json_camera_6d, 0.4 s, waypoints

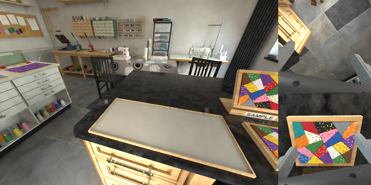R 598 125 261, 0 86 51, -100 -3 5, 110. L -312 -2 -36, 0 86 51, -92 20 -34, 110. Base. Head -23 31. Camera 413, 0 -86 -51
{"right": {"position": [0.598, 0.125, 0.261], "rotation": [-0.061, 0.508, -0.859, -0.998, -0.029, 0.054], "gripper": 0.110}, "left": {"position": [-0.312, -0.002, -0.036], "rotation": [0.393, 0.470, -0.790, -0.919, 0.201, -0.338], "gripper": 0.110}, "base": [0.000, 0.000, 0.000], "head": [-0.403, 0.535]}

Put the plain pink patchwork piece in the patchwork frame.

{"done": true}
